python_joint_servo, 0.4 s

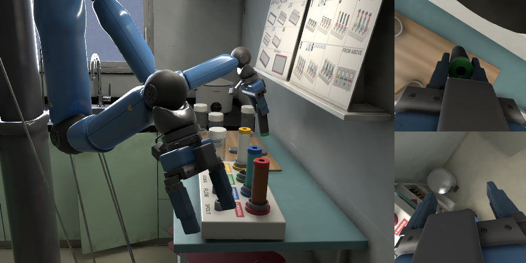R joints 42 -5 127 -1 -94 1, 376 -485 178, 34 -32 -88, -68 -73 0, 94. L joints 7 23 90 -4 -87 12, 655 296 178, 43 11 -89, 32 -95 3, 39. Torso joints 800. Base. Camera 310 -1028 486, 7 96 -28, 100 -7 2
right.servo_j([0.734, -0.086, 2.208, -0.010, -1.632, 0.010])
right.gripper.move(0.094)
left.servo_j([0.116, 0.403, 1.578, -0.062, -1.521, 0.203])
left.gripper.move(0.039)
torso.move(0.800)
base.move(0.000, 0.000, 0.000)

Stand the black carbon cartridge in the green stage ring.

right.servo_j([0.735, -0.086, 2.208, -0.008, -1.631, 0.009])
left.servo_j([-0.041, 0.416, 1.660, -0.045, -1.660, 0.149])
left.gripper.move(0.027)
